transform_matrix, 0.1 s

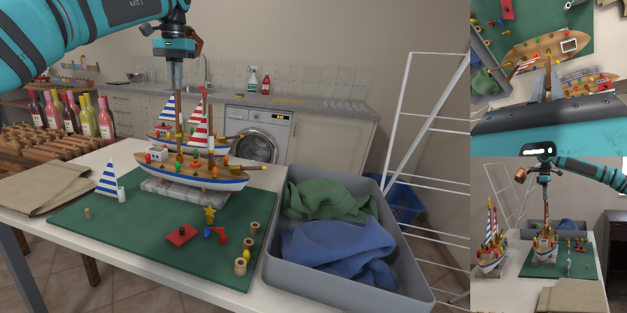R 848 84 367, 0 0 -100, 0 100 0, 11. Base. Camera 276 -338 443, 86 33 -40, 38 -92 5
matrix: -1.000 0.001 -0.001 0.848 0.001 1.000 0.002 0.084 0.001 0.002 -1.000 0.367; gripper: 0.011
base: 0.000 0.000 0.000

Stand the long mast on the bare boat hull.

matrix: -1.000 0.001 0.000 0.848 0.001 1.000 0.003 0.083 0.000 0.003 -1.000 0.364; gripper: 0.000
